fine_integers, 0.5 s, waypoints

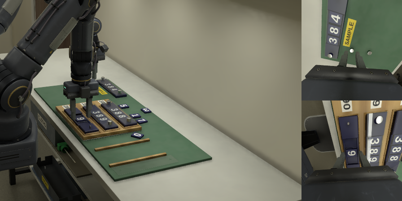R 353 -12 52, 0 0 -100, 100 -1 0, 44. L 533 342 56, 0 0 -100, -98 -18 0, 24. Base. Camera -213 -1474 726, 46 81 -36, 88 -48 6
35258,-1164,5206,-22267,-22150,87,4376,53267,34210,5586,24083,-20150,-48,2378,0,0,0

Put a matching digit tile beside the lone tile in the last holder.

45225,-9,7366,-27360,-15488,-3,4376,53260,34200,5605,24087,-20153,-52,2378,0,2,-2
